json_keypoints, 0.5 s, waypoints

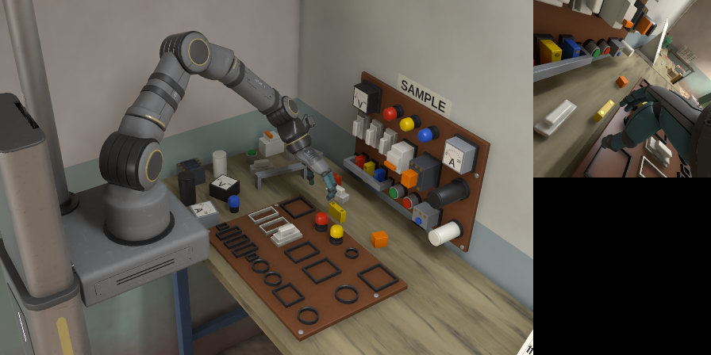R 542 -2 80, 16 1 -99, 9 -100 0, 60, tips 12 3 104, 17 76 105, 3 75 105. Base. Camera -361 -1138 1081, 45 70 -56, 84 -54 0
{"arm": {"points": [522.0, -3.0, 198.0, 538.1, 38.2, 79.5, 545.4, -41.4, 79.8], "thumb": [12.2, 2.8, 104.2], "index": [17.3, 75.7, 105.3], "middle": [2.8, 74.9, 105.1]}, "base": [0.0, 0.0, 0.000]}

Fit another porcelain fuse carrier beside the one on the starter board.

{"arm": {"points": [586.8, 23.8, 172.0, 611.3, 68.5, 56.0, 623.3, -11.9, 56.0], "thumb": [12.2, 2.1, 104.2], "index": [17.8, 76.3, 105.3], "middle": [3.8, 76.0, 105.2]}, "base": [-0.2, 0.1, 0.000]}
